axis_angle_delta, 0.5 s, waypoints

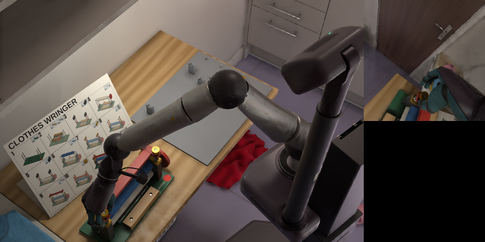R 297 558 175, 0 0 -100, -32 95 0, 33, tips 9 19 125, 24 67 125, 6 67 125, -10 40 66, -21 39 60. Base. Camera -413 837 1534, 49 -39 -78, -62 -78 0

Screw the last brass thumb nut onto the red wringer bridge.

position: 1.4 -0.8 0.0; rotation: 0.20 -0.04 0.98 0.3; gripper: 2.6; thumb: 0.7 0.8 0.0; index: 0.0 0.0 -0.1; middle: 0.0 0.0 0.0; little: 0.0 0.0 0.0
base: 0.0 0.0 0.1
